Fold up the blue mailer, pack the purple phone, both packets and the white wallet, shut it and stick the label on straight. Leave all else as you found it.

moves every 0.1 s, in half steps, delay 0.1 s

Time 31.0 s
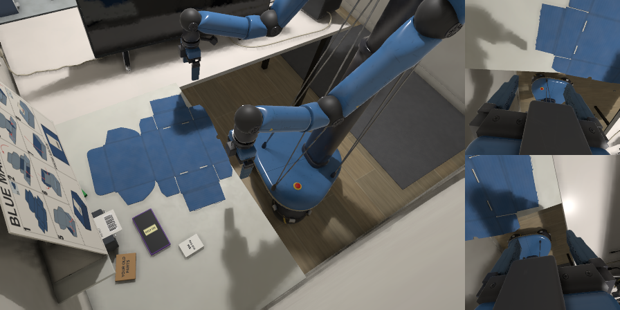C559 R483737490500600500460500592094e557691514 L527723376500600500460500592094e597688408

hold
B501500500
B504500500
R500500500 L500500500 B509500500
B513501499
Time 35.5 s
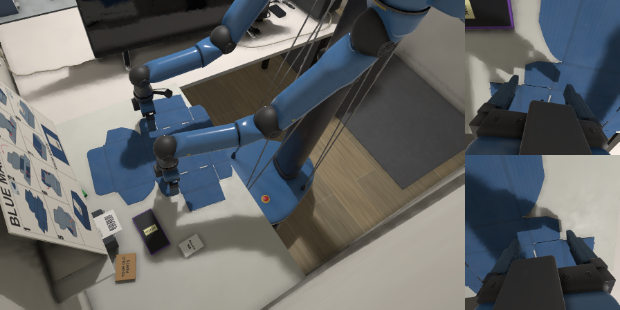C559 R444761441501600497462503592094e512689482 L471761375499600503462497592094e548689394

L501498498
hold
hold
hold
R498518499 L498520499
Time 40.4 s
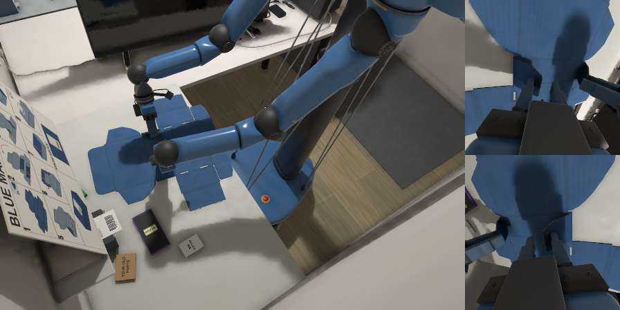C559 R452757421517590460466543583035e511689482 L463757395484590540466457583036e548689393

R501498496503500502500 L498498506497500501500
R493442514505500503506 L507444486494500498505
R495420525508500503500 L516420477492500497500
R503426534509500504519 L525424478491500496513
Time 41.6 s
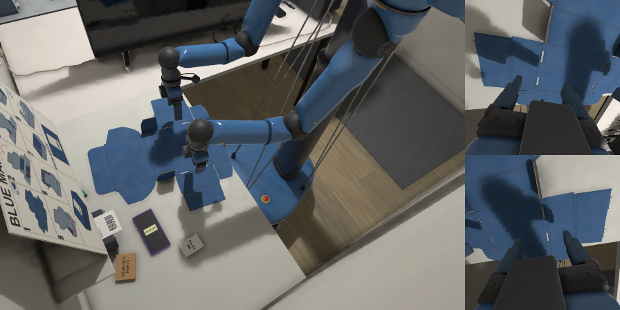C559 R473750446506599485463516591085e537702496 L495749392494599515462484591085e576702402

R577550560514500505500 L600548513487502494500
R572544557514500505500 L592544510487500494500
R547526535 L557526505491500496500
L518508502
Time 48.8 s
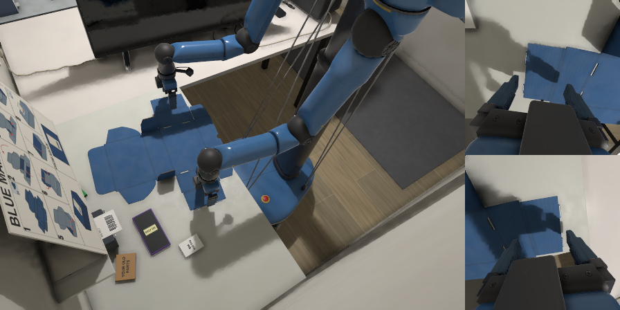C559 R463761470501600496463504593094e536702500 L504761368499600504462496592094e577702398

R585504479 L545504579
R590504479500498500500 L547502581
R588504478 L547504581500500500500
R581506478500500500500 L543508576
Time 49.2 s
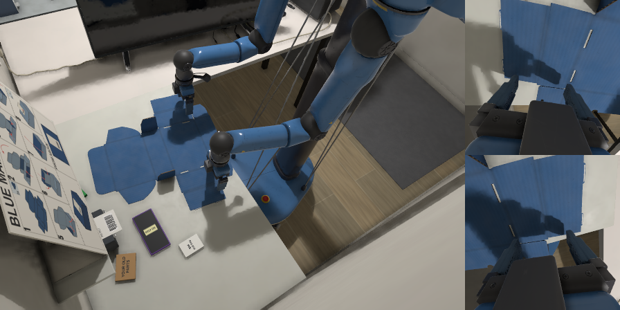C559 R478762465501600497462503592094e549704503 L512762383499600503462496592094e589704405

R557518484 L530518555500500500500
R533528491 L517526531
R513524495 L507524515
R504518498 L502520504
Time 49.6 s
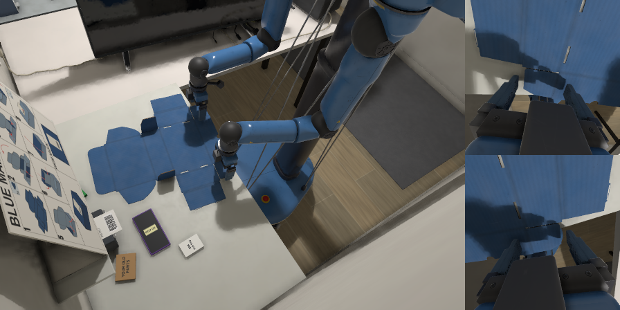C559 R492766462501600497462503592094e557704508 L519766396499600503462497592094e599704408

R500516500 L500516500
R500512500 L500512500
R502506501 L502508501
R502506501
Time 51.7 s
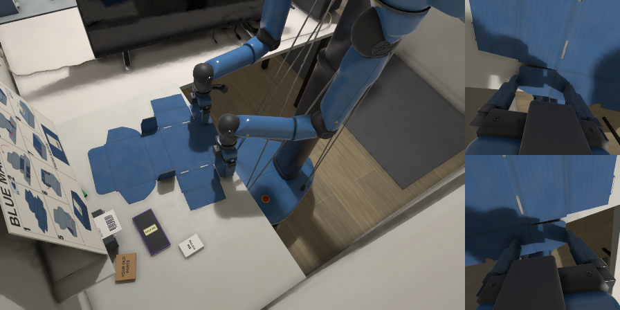C559 R495766460498600506462493592094e557704508 L520766398503600492462509592094e598704407

R505476486 L494476513
R506474485 L493474517502500501500
R505474482498500499500 L492474519
R505478482 L492478519
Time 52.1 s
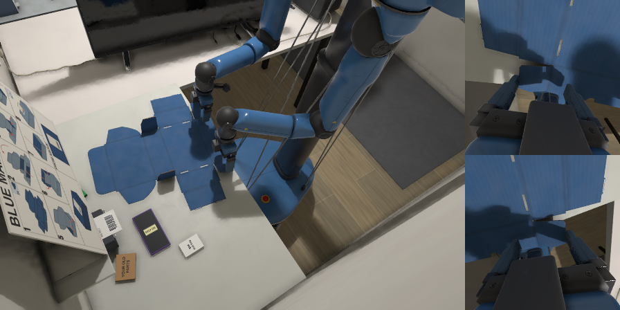C559 R496761458496600509463491592094e556704508 L519761400504599490462511592094e597704407

R505486486498498499500 L494488513
hold
R499502497498500499500
R500500500
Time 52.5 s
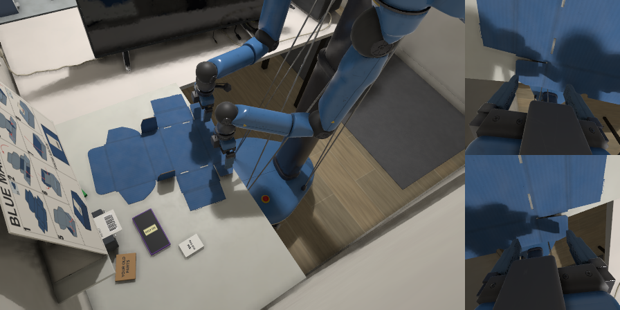C559 R496758456496600509462491592094e555704507 L518758402504599491462510592094e596704407

hold
hold
hold
L498500499
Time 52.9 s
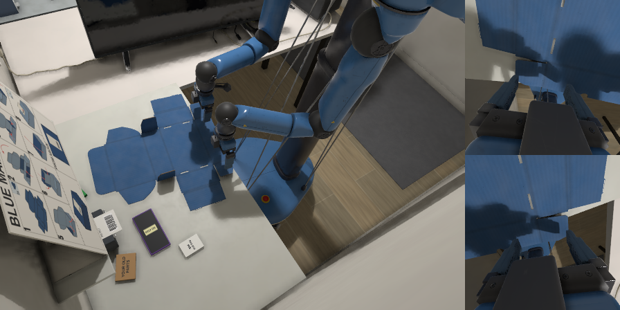C559 R496758456497600508462491592094e555704507 L518758402504600491462509592094e596704407

hold
hold
hold
R493502514492500497492 L504500483508500503492
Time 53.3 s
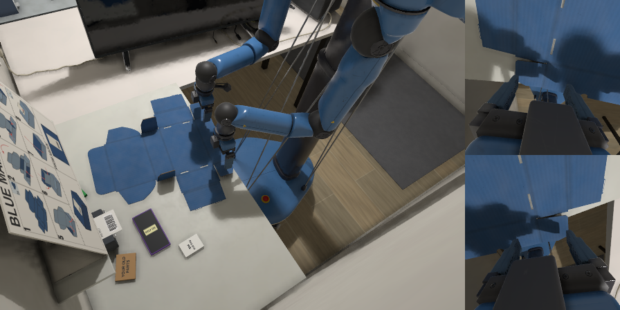C559 R496758456497600508462491592094e555704507 L518758402504600492462509592094e596704407

R482504529483500493478 L509502465517500507479
R481506535475500490500 L513506460522500510500
R483508532470500487460 L512508462528500512461
R485516533461500483469 L512514465537500516500
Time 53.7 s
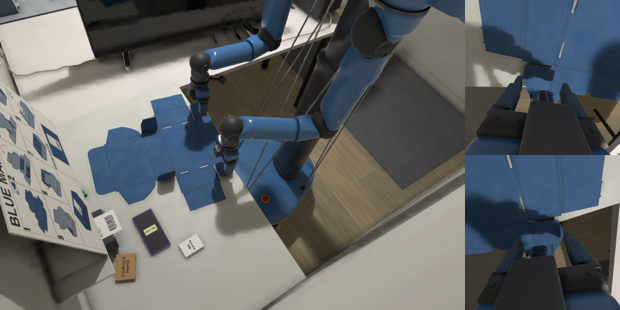C559 R493759462503600494462507592075e558704509 L520759395498600505462494592070e599704408

R486520531455500481467 L513520467545500519472
R490524522460500484500 L510524475542500517500
R495524511469500488500 L505526486531500514500
R501512496485500494500 L499514504518500510500
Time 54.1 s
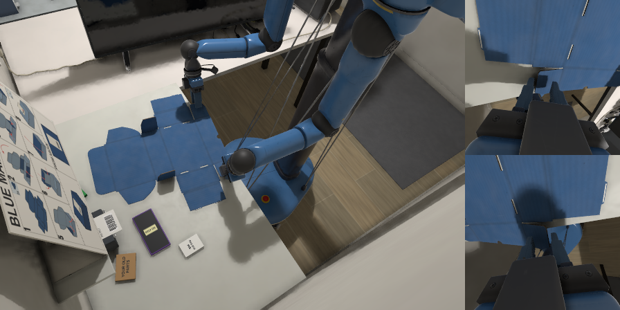C559 R491764468516592464465540585035e559704508 L522764389486592536465461585035e600704409

R507496483496500499500 L495496518
R511476481 L492476522
R511460481 L492460519
R512456472 L488456528
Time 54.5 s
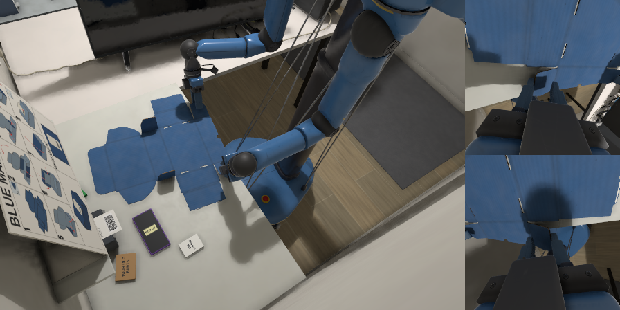C559 R492761464517590459465544583035e559704508 L521762392483590540466456583035e600704409

R516460460 L484460540
R520466450 L480466550501500498500
R523476445 L477476555
R524490444 L476490556
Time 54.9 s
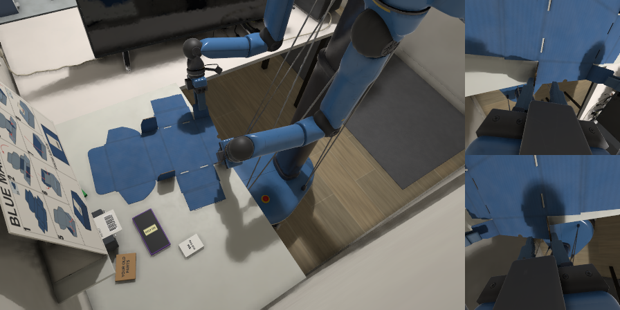C559 R496753455517590460465543583035e560704509 L517753402484590540466457583035e601704409

R524502444 L476502556
R523518445 L477518555
R520532450 L480532550
R514544461 L486544539
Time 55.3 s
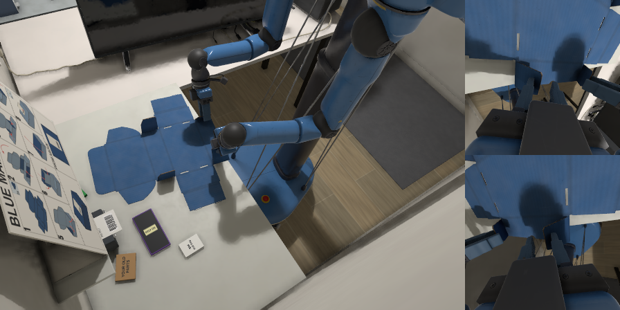C559 R501755443517590460465543583035e559704509 L512755414484590540466457583035e600704408

R511542474500502500503 L489542526500500500503
R502494497502502501500 L498494503497500501500
R493440517506500502507 L507440483494500498507
R485418526509500504500 L509418470491500496500
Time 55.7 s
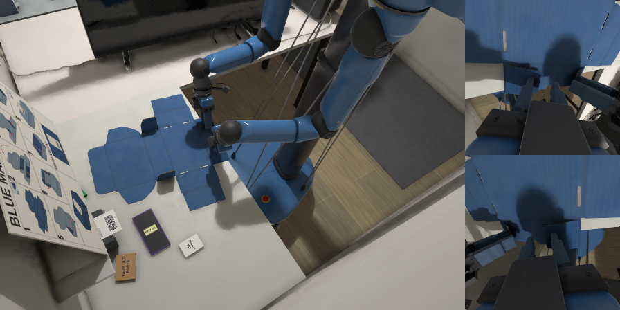C559 R502758439516591461466542584040e558704508 L511758417484591539466458584042e599704408

R474422531511500505513 L501422460489500495513
R444442539515500506500 L488442433486500493500
R414464548522500508513 L473464406480500491513
R402494554523500509500 L470494392478500490500
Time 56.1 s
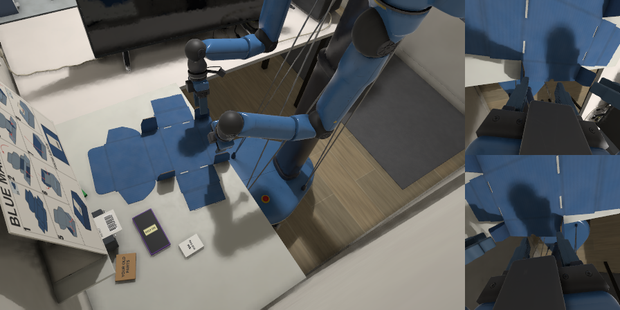C559 R495744446512594468464534587055e554704506 L511744408487594531464466587055e594704407

R403520560522498508513 L476520391478500490514
R413544564522500508500 L483544394480500491500
R420558567520500509513 L489558396480500491512
R425562567520500509500 L493564401478500492500
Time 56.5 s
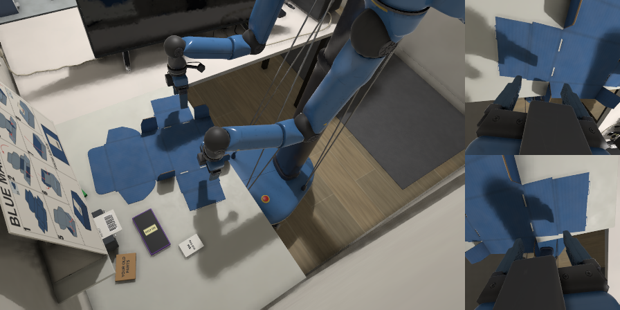C559 R473749460506599486463516591088e542703501 L504749382495599515462484591089e583703402

R429560561519500508500 L492560409480500494500
R455544537513500506500 L495544443
R484526513 L498526479
L502510497497500501500
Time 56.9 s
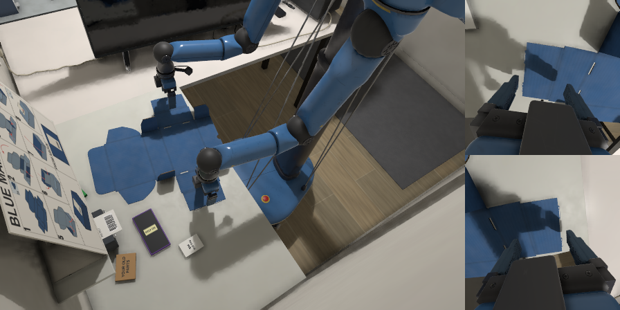C559 R461760470502600496462504592094e535702499 L503761367499600505462495592094e577702398

R503500502 L503500499
hold
hold
hold
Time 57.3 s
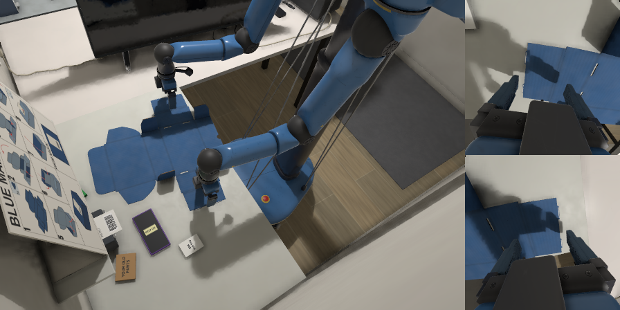C559 R461761470501600497462504592094e535702500 L503761367498600504462496592094e577702398

hold
R498500499
R496502499 L500500500
hold
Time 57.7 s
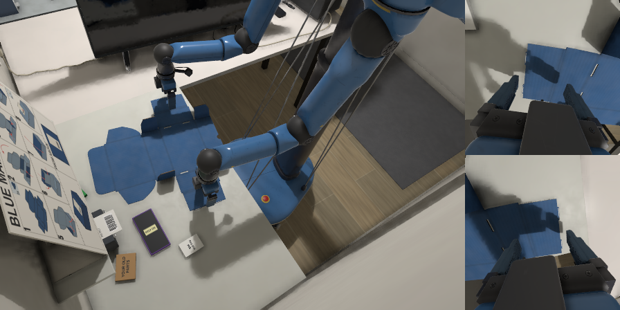C559 R461761470502600497462504593094e535702499 L503761367498600504462496592094e577702398

R500500500
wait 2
R501520498 L497522501
R502540497 L496540502
R501534498 L498534503
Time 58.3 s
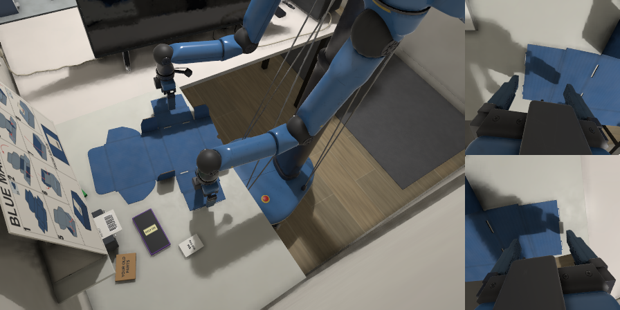C559 R461763470502600497462504593094e535702499 L503763367498600504462496592094e576702398

R501518498 L499518502
R502506497 L499508504
R505502493 L500502507
R504500491 L498500511
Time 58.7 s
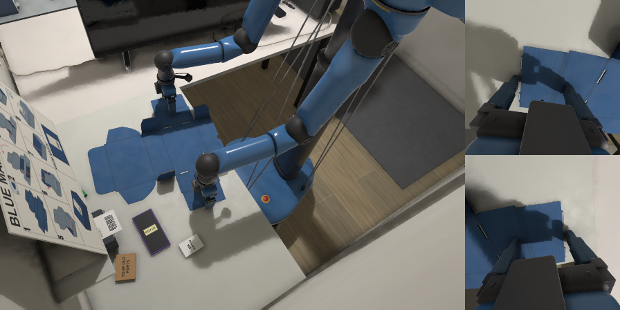C559 R461768469502600497462504593094e534702499 L502768367498600503462496592094e576702398

R503498492 L496500509
R502496497502500501500 L497498505498500499500
R502496497506500502500 L498496506495502497500
R503492495515500506500 L498490506485502494500
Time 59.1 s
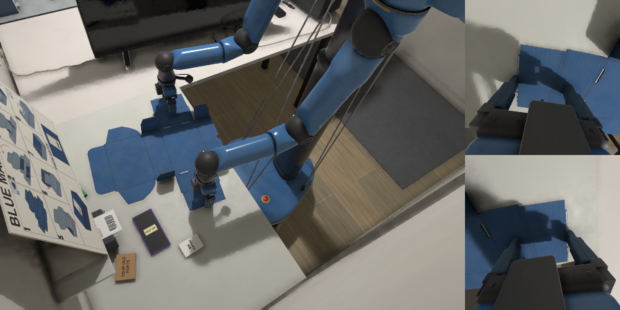C559 R461768468501600498462502593094e535702499 L502768368499600502462498592094e576702398

R503486492525500510500 L498486506475500490500
R505482489528500512500 L496482509472500488500
R506478485528500512500 L494478513470500487500
R506478480528500512500 L492478519472500488500
